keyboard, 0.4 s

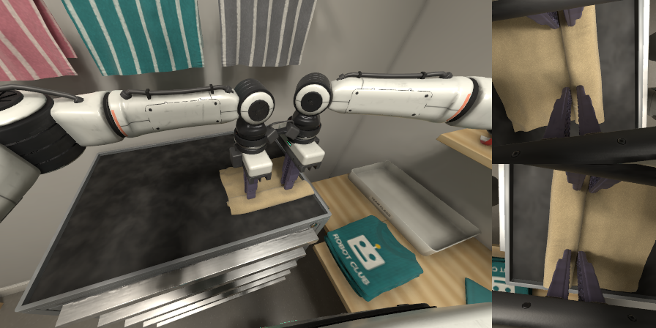R 121 382 304, 0 100 0, -28 0 96, 11. L 11 382 271, 0 100 -1, 28 -1 -96, 11. Base. Head -8 45. Camera 1371, 0 71 71, 100 0 0

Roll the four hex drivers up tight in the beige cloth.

R> a4 w12 x1 L> a3 w12
